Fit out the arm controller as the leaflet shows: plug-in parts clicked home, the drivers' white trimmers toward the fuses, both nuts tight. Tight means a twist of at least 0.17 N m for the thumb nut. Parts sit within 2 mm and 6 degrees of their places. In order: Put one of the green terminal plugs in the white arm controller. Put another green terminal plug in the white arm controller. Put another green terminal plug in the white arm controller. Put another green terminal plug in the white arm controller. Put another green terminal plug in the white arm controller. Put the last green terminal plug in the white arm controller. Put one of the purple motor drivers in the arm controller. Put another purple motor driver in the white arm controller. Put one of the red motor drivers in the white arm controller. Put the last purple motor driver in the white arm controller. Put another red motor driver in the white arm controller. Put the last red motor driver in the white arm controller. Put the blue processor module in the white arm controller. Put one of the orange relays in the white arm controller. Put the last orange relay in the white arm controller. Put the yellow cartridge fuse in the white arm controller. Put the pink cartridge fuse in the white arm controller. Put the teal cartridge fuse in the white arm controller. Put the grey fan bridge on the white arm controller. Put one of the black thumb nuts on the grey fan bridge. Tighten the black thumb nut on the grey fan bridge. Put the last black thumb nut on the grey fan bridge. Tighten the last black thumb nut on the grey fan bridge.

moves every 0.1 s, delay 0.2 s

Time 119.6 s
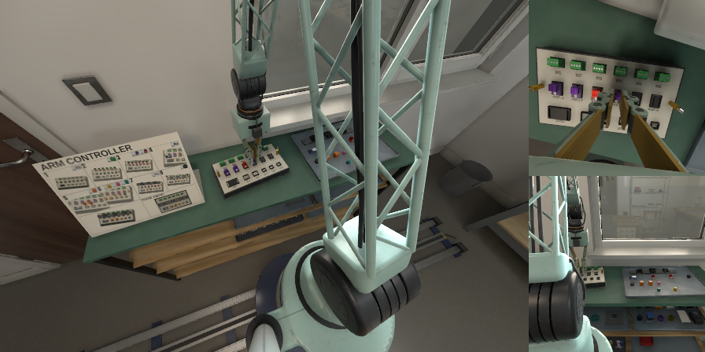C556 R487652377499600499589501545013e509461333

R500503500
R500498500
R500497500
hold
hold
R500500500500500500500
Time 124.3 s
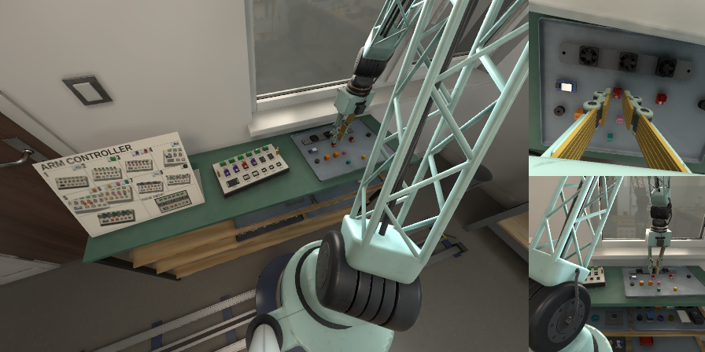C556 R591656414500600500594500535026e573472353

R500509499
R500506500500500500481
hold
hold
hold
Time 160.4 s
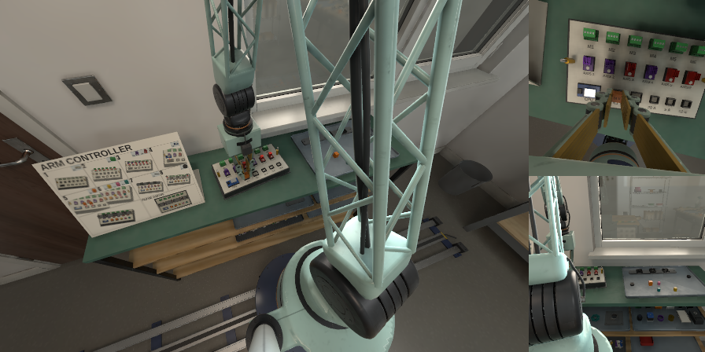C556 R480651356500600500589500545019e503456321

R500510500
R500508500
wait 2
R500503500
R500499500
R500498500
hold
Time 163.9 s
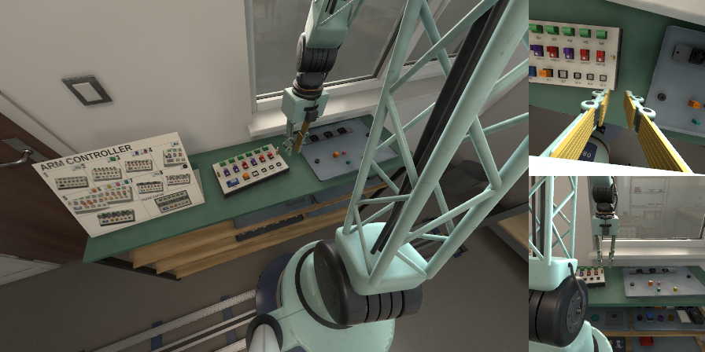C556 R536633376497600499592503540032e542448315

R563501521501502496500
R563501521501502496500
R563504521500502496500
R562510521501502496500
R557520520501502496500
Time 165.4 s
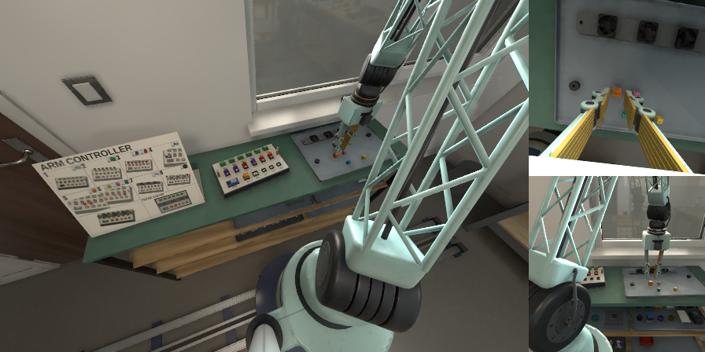C556 R589652395500600500594500535032e572463341

R500509500500501500500
R500518500
R500520500
R500514499
R500509500
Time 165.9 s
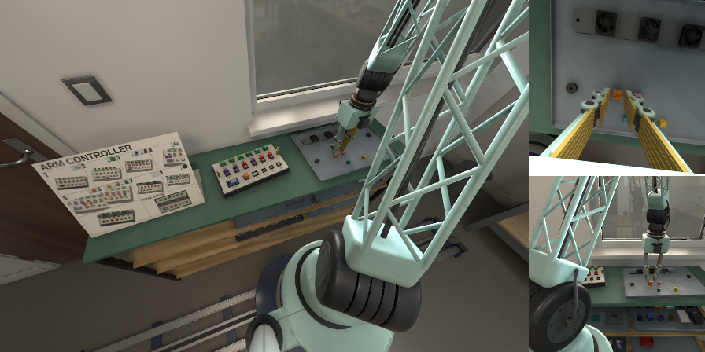C556 R589658395500600500594500535032e574466346

R500506500500500500478
R500502500
hold
hold
hold
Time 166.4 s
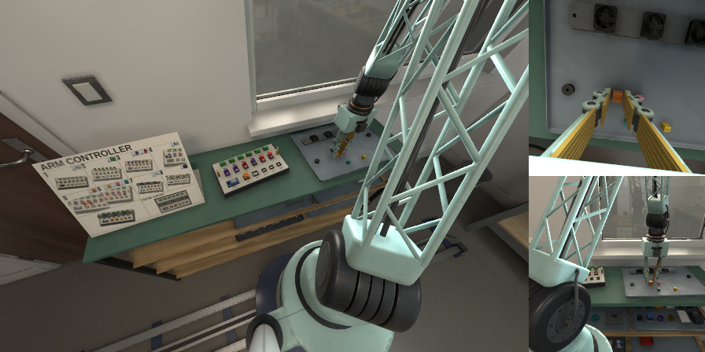C556 R589660395500600500594500535019e574468348

hold
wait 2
R500486500
R499471500
R492456497
R484451495
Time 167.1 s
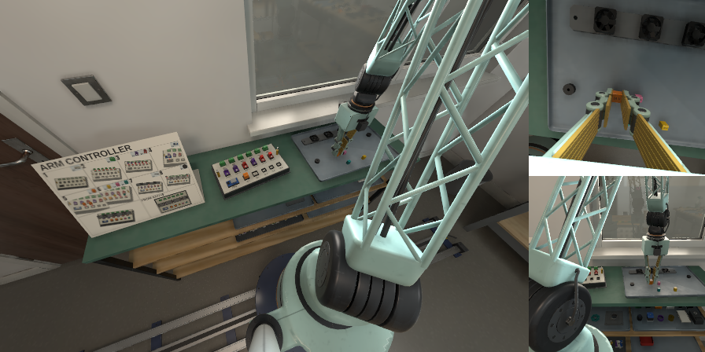C556 R589654395500600500594500535019e573464343

R468454488499499500500
R454466484499498501500
R445481482499498501500
R441491480498498502500
R439498480498498503500
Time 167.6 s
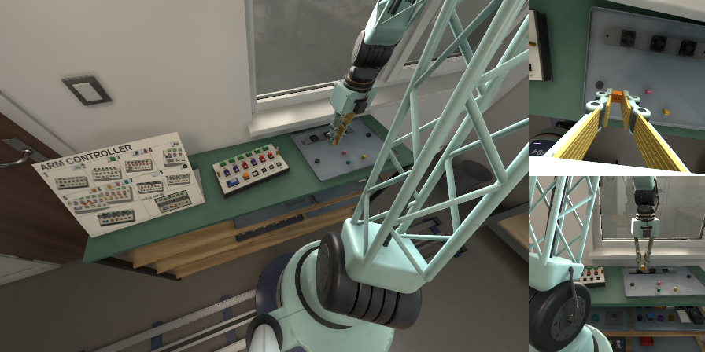C556 R570633388502600501593497536019e557451323

R439499479499497503500
R439500478499497503500
R439501479
R440501480498498504500
R441501480498498504500
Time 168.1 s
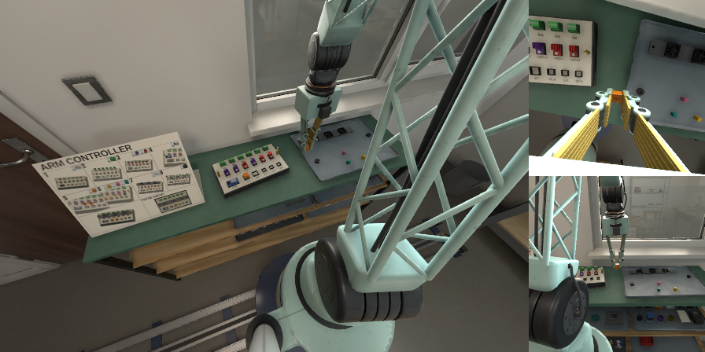C556 R537633377504600501592496540019e540447315

R442502480499498504500
R442502480499498504500
R443505480498498504500
R444510479498498504500
R452520482498498503500
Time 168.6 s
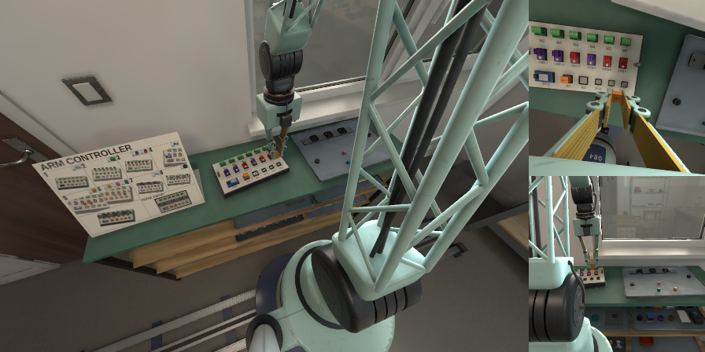C556 R506633367503600502590497543019e525447310

R464529487498498503500
R479531493
R493526497
R499517499500500503500
R500510499
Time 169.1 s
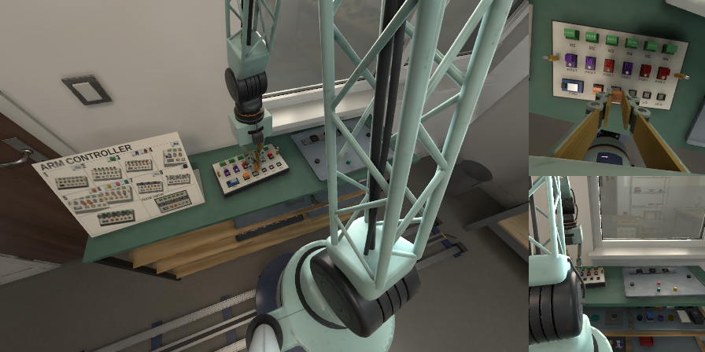C556 R490646361502600500589499545019e511454320

R500504499
hold
hold
hold
R500501500
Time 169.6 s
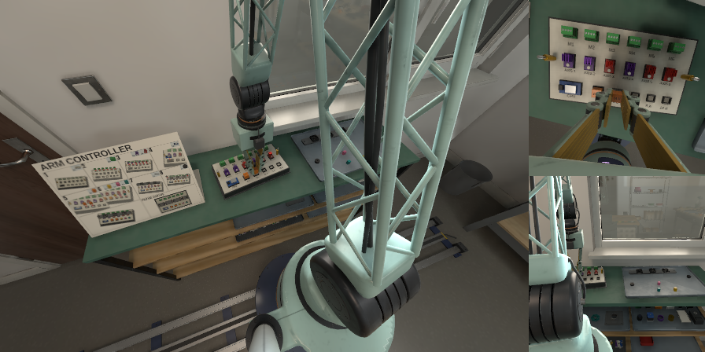C556 R490649361500600500589500545019e510455322

R500503500499500501500
R500506500
R500508500
hold
R500504500
hold
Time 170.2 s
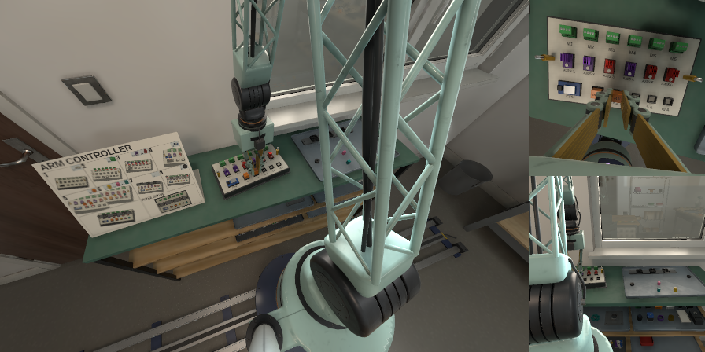C556 R490651361499600499589501545019e510456325

hold
R500505499
R500507499
R500509500
R500511500
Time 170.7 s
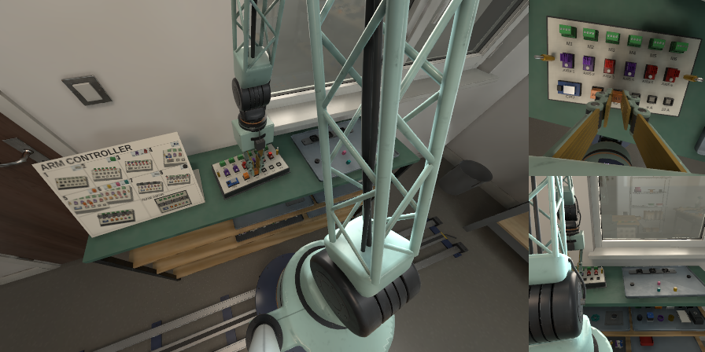C556 R490651361499600500589501545019e510456325

hold
hold
R500503499
R500499499
R500498499
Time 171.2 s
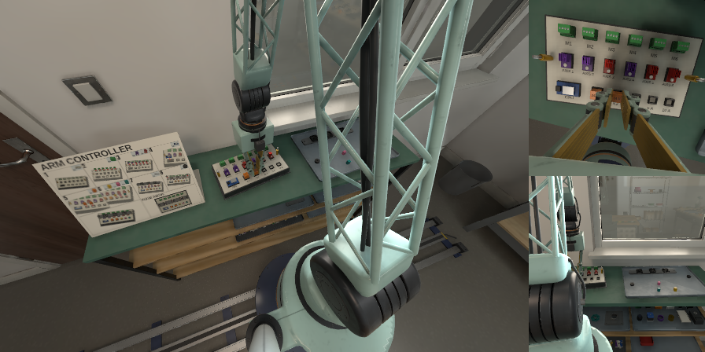C556 R490652361499600499589501545019e509457326

hold
hold
R500500500500500500500
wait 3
R500500500500500500510
R500500500500500500508
hold
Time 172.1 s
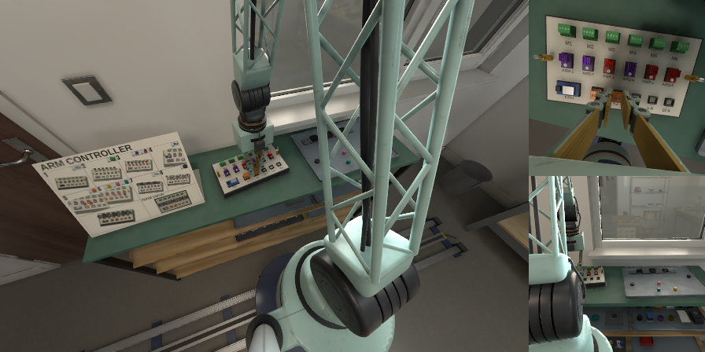C556 R490652361499600500589501545019e509457326

hold
hold
hold
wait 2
R500486500
R503471501
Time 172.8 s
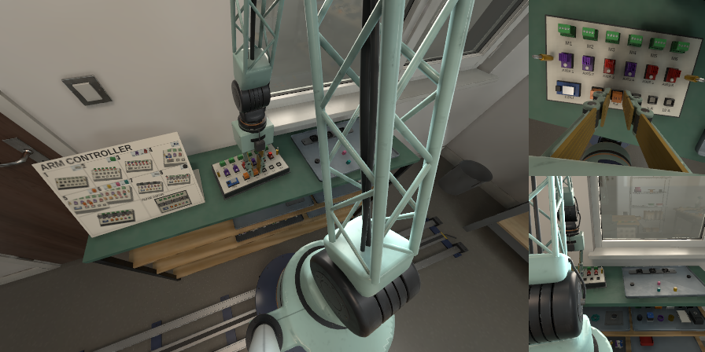C556 R490652361499600499589501545027e509457326

R518461503
R532462508
R547471510499501499500
R554484512499502499500
R557495514
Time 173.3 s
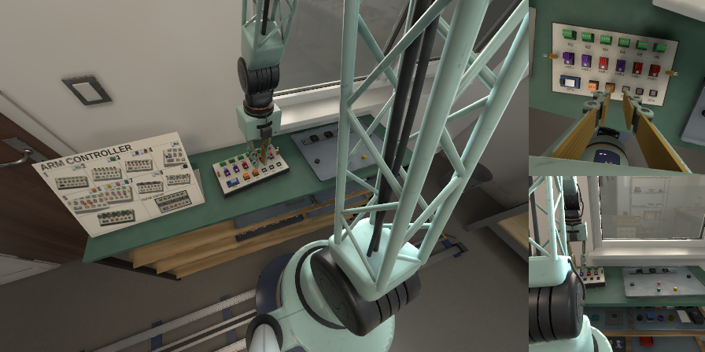C556 R499635364498600500589501545027e524447310

R558499512500502498500
R558501512
R558501512501501496500
R557500512501502496500
R558501512
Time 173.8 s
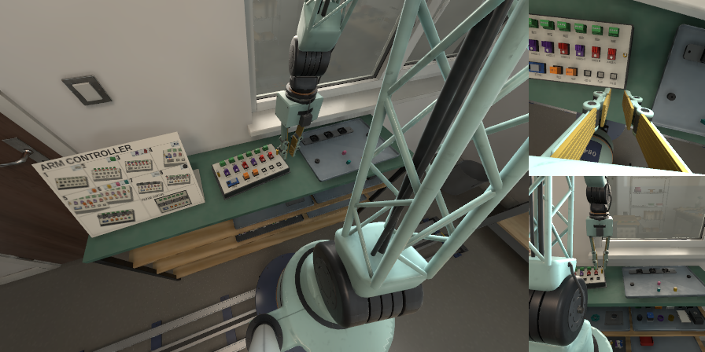C556 R530633370496600499591504542027e541446312

R561501513500501496500
R562501514500502496500
R563501513
R563501513500501496500
R563501514500501496500
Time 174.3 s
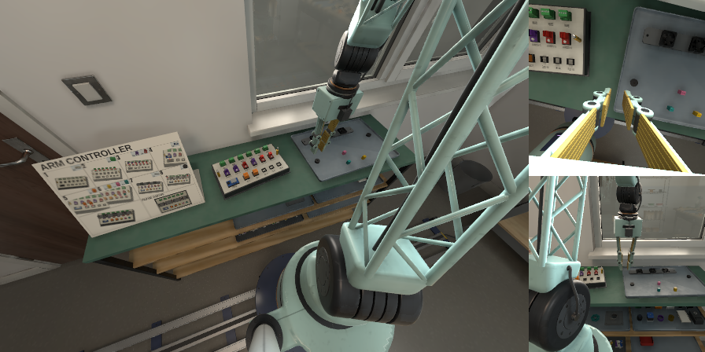C556 R562633378496600499592504539027e557449317

R563501513500502496500
R563501513
R563502513500502496500
R563507515
R561515514500501496500
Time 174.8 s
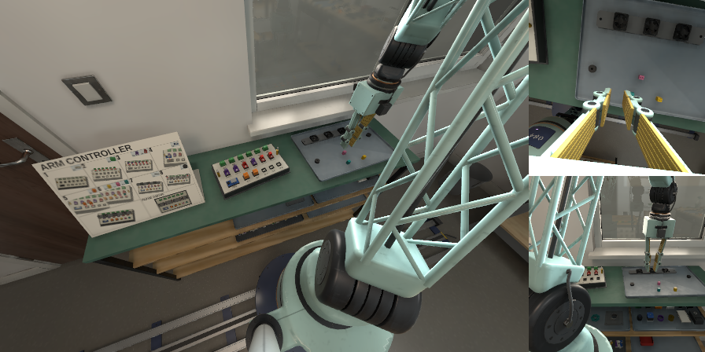C556 R596633385496600499593504537027e574453322

R552524512501501496500
R537533508501501496500
R521535504
R509530501
R502520499
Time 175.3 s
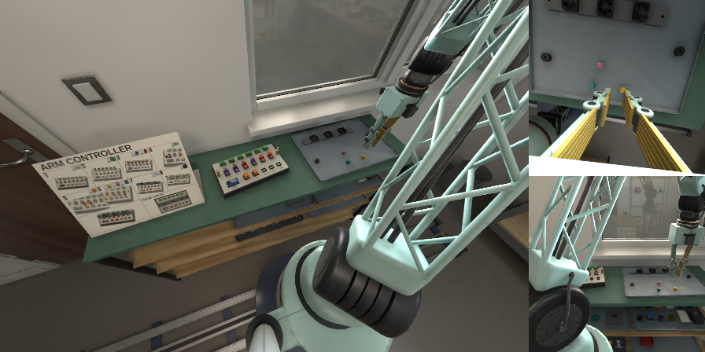C556 R621644391497600499594503535027e591464334

R500512500
R500506500
hold
hold
hold
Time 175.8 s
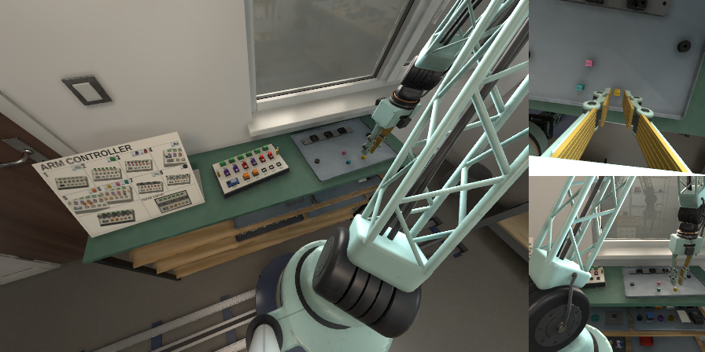C556 R623652391500600500594500535027e592467338

R500510500
R500518500
R500520500
R500514500
R500509500
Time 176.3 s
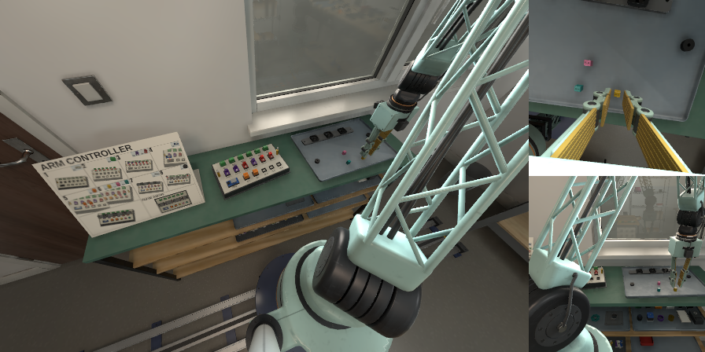C556 R623657391500600500594500535027e595470342

R500505500500501500473
hold
R500501501
hold
hold
